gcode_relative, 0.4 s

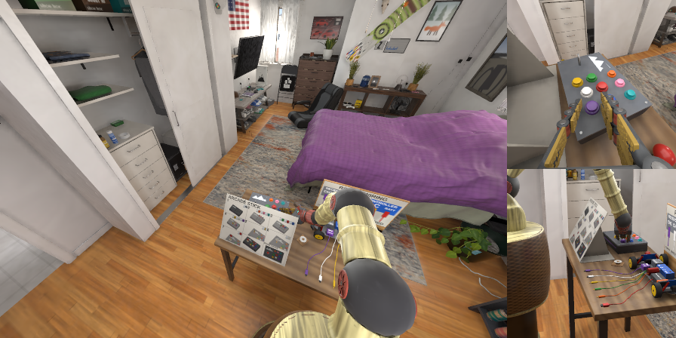R 705 12 85, 53 60 -60, 75 -66 0, 40. Base. Camera 63 190 1021, 76 0 -66, 0 -100 0

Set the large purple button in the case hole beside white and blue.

G91 G1 X-11.3 Y12.0 Z15.8 A0.1 B0.0 C3.6 S40.6
